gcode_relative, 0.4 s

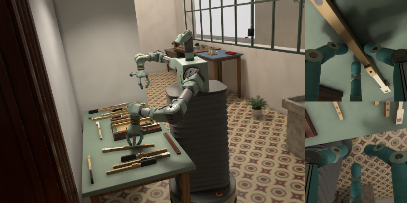R 370 -330 221, 0 0 -100, -53 -85 0, 32, tips 0 -24 147, 20 12 147, -21 12 146. L 484 317 23, 17 -1 -98, 5 100 0, 31, tips 0 24 147, 20 -12 146, -20 -12 147. Base. Camera 395 1760 771, -4 -95 -31, -99 8 -12

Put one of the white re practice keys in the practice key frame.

T1 G91 G1 X0.0 Y0.0 Z0.0 A0.0 B0.0 C0.0 S31.8
T2 G91 G1 X1.3 Y6.9 Z41.9 A0.5 B8.8 C0.5 S31.5
